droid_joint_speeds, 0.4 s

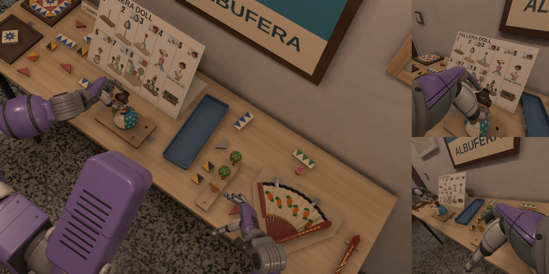R joints 55 52 4 124 -88 80 -139, 441 -171 156, -18 68 -71, 97 26 0, 96, tips 15 -12 123, 21 106 124, 4 106 125, -13 107 122. L joints 117 82 -75 122 57 -59 103, 558 303 166, 44 -48 -76, -75 -66 -1, 34, tips 15 -13 124, 15 -81 126, 6 -43 69, -10 -41 61. Torso joints 345. Base. Camera 65 -292 1383, 40 22 -89, 58 -81 6

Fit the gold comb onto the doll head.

[0.00, 0.00, 0.00, 0.00, 0.00, 0.00, 0.00, 0.00, 0.000, 0.000, 0.000, 0.000, 0.000, 0.000, 0.000, 0.000, 0.000, 0.000, 0.000, 0.000, 0.10, 0.13, 0.12, 0.03, 0.25, -0.09, -0.19, 0.75, 0.000, -0.017, 0.000, 0.000, 0.018, 0.000, 0.000, -0.001, 0.004, 0.000, 0.001, 0.009, 0.000, 0.000, 0.000, 0.000]
